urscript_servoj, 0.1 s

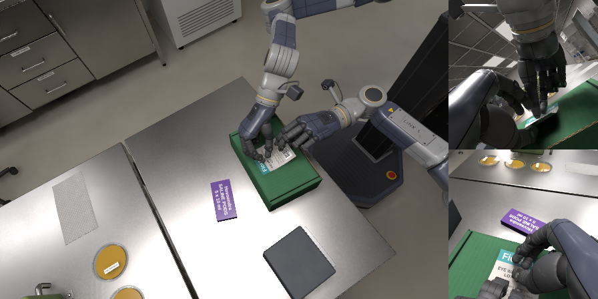R joints 25 77 -70 80 57 -64 71, 625 -10 991, 2 54 -84, 99 -12 -6, 3, tips 15 37 125, 24 56 125, 6 55 124, -10 41 66, -21 40 59. L joints 23 65 -95 107 -23 -79 85, 568 0 1004, 77 -6 -63, -63 7 -78, 22, tips 15 -26 124, 24 -63 125, 6 -63 125, -10 -41 65, -22 -39 59. Torso joints 529. Base. Camera 808 222 1617, -15 -43 -89, -85 51 -11
servoj([0.4399, 1.3422, -1.2281, 1.3964, 1.0023, -1.1176, 1.2315]) # right
rq_move(246) # right
set_thumb([0.015, 0.037, 0.125]) # right
set_index([0.024, 0.056, 0.125]) # right
set_middle([0.006, 0.055, 0.124]) # right
set_ring([-0.010, 0.041, 0.066]) # right
set_little([-0.021, 0.040, 0.059]) # right
servoj([0.4016, 1.1288, -1.6510, 1.8612, -0.4006, -1.3757, 1.4903]) # left
rq_move(196) # left
set_thumb([0.015, -0.026, 0.124]) # left
set_index([0.024, -0.063, 0.125]) # left
set_middle([0.006, -0.063, 0.125]) # left
set_ring([-0.010, -0.041, 0.065]) # left
set_little([-0.022, -0.039, 0.059]) # left
set_torso([0.529])
set_base([0.000, 0.000, 0.0000])

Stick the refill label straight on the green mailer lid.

servoj([0.4381, 1.3366, -1.2344, 1.3918, 1.0035, -1.1209, 1.2298]) # right
rq_move(243) # right
set_thumb([0.015, 0.038, 0.124]) # right
set_index([0.024, 0.055, 0.125]) # right
set_middle([0.006, 0.058, 0.126]) # right
set_ring([-0.010, 0.041, 0.065]) # right
set_little([-0.022, 0.040, 0.059]) # right
servoj([0.4009, 1.1299, -1.6491, 1.8611, -0.3980, -1.3758, 1.4885]) # left
rq_move(202) # left
set_thumb([0.015, -0.028, 0.124]) # left
set_ring([-0.010, -0.040, 0.066]) # left
set_little([-0.021, -0.039, 0.060]) # left
set_base([0.000, 0.000, -0.0001])
